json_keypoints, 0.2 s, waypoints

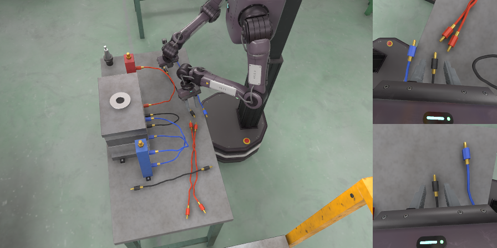R 443 -75 61, 14 -39 -91, -94 -34 0, 38. L 315 231 61, -17 38 -91, 91 41 0, 38. Base. Camera 438 1139 1348, -5 -53 -85, -100 8 1
{"right": {"points": [425.9, -27.3, 170.4, 469.9, -64.8, 61.3, 415.2, -84.6, 61.5]}, "left": {"points": [336.0, 185.4, 169.5, 341.8, 243.5, 60.7, 288.7, 219.4, 60.6]}, "base": [0.0, 0.0, 0.000]}

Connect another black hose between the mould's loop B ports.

{"right": {"points": [425.8, -27.7, 170.7, 470.1, -65.0, 61.7, 415.5, -84.9, 61.8]}, "left": {"points": [336.5, 185.5, 169.8, 342.6, 243.8, 61.1, 289.4, 219.8, 60.9]}, "base": [0.0, 0.1, 0.000]}
